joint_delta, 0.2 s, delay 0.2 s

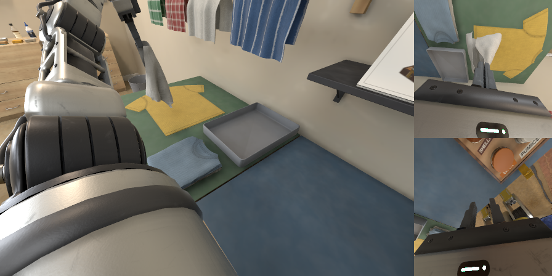R joints 79 48 -72 127 -81 98 116, 312 -140 200, -14 10 -99, -60 -80 0, 30. L joints 157 79 -116 35 72 -116 -60, 259 720 376, 20 -4 -98, 18 98 0, 2. Torso joints 423. Base. Head 55 42. Camera 88 69 503, 43 61 -67, 82 -57 0

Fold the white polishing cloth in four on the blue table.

R499500499500499500500500 L528451425445554505471498 B500500500 E500500
